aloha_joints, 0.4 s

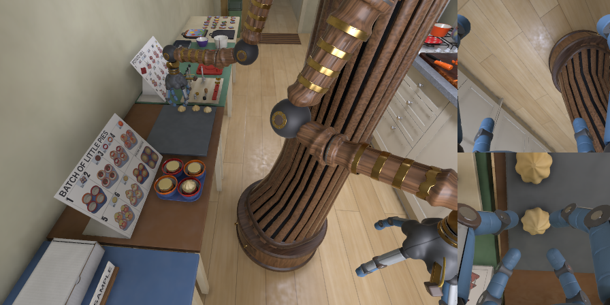R joints 27 8 18 78 -2 -86 -69, 462 -584 74, 0 1 -100, 91 41 0, 62, tips 0 -41 179, 41 0 179, 0 41 178, -41 0 178. L joints -23 26 128 120 -20 -103 53, 110 588 224, 0 0 -100, 97 -25 0, 195, tips 0 110 179, 110 0 179, 0 -110 179, -110 0 179. Torso joints 707. Base. Camera 580 623 841, -23 -66 -72, -94 34 -1
[-0.401, 0.451, 2.232, 2.101, -0.356, -1.799, 0.922, 1.00, 0.000, 0.110, 0.179, 0.110, 0.000, 0.179, 0.000, -0.110, 0.179, -0.110, 0.000, 0.179, 0.469, 0.147, 0.315, 1.361, -0.041, -1.506, -1.205, 0.32, 0.000, -0.041, 0.179, 0.041, 0.000, 0.179, 0.000, 0.041, 0.178, -0.041, 0.000, 0.178, 0.707, 0.000, 0.000, 0.000]

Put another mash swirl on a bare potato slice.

[-0.402, 0.451, 2.233, 2.101, -0.356, -1.798, 0.923, 1.00, 0.000, 0.110, 0.179, 0.110, 0.000, 0.179, 0.000, -0.110, 0.179, -0.110, 0.000, 0.179, 0.467, 0.147, 0.312, 1.348, -0.045, -1.488, -1.199, 0.32, 0.000, -0.041, 0.179, 0.040, 0.000, 0.179, 0.000, 0.041, 0.178, -0.040, 0.000, 0.178, 0.707, 0.000, 0.000, 0.000]
